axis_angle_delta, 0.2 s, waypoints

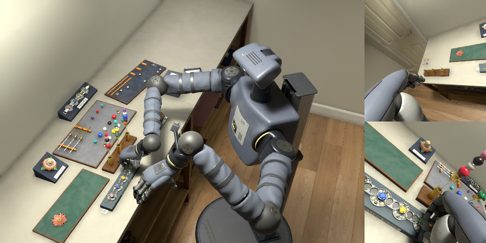R 571 -97 29, 3 -2 -100, 79 -61 4, 0, tips 17 39 107, 19 52 108, 6 43 74, -10 40 66, -22 39 59. L 531 301 374, 0 0 -100, -100 0 0, 96, tips 15 12 123, 21 -106 124, 4 -106 125, -13 -107 122, -28 -104 102. Base. Camera 676 1073 1420, -20 -69 -69, -96 27 1

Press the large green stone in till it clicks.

right position: -0.1 0.0 -0.5; gripper: 0.0; thumb: 0.1 0.2 -0.2; index: 0.1 -0.3 -0.2; middle: 0.0 0.0 -0.1; ring: 0.0 0.0 -0.1; little: 0.1 0.0 -0.1
left position: 0.0 0.0 0.0
base: 0.0 0.0 0.0
